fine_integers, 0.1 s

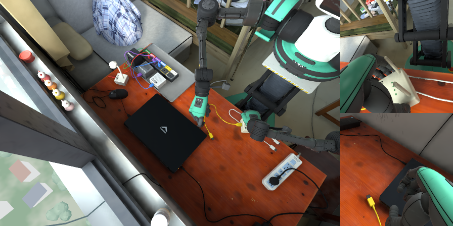R 566 -139 120, -10 36 -93, 96 28 1, 16, tips 17 25 106, 17 68 107, 6 43 74, -10 40 66, -21 39 60. L 403 28 69, -10 15 -98, 79 62 1, 63, tips 15 -8 124, 21 -86 125, 4 -86 125, -12 -85 122, -27 -84 110. Base. Camera 878 -27 878, -26 -31 -91, -71 70 -3
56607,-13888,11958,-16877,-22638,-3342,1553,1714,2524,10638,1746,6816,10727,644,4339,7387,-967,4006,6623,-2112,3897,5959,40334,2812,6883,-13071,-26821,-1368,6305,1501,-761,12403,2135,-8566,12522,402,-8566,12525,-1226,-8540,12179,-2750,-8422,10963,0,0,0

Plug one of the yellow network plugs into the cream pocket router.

56475,-13705,11465,-18037,-21829,-3559,687,1736,3018,10474,1796,6443,10578,645,4339,7292,-968,4010,6527,-2101,3893,5858,40293,3677,6988,-13010,-26851,-1362,4794,1955,-6666,10094,1975,-5015,11732,473,-6773,12167,-1193,-7690,12110,-2549,-8122,10963,-1,-16,0
